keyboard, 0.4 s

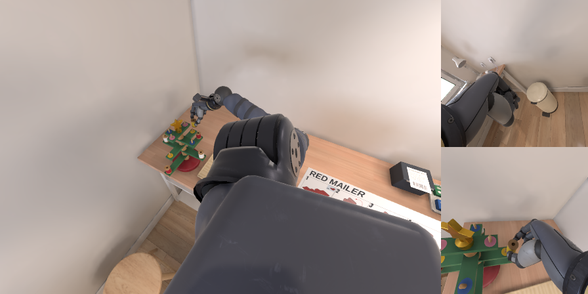R -125 572 600, -35 91 -23, -53 1 85, 11, tips 15 30 124, 15 66 125, 7 45 63, -10 43 56, -22 42 51. L -405 667 -370, -25 97 -4, 96 26 10, 0, tips 21 -44 80, 18 -48 125, 6 -43 74, -10 -40 66, -22 -39 60. Base. Head -71 52. Camera 785, 0 79 61, 100 0 0

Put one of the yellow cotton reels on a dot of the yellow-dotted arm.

R> a11 f1 s3 q1 x11
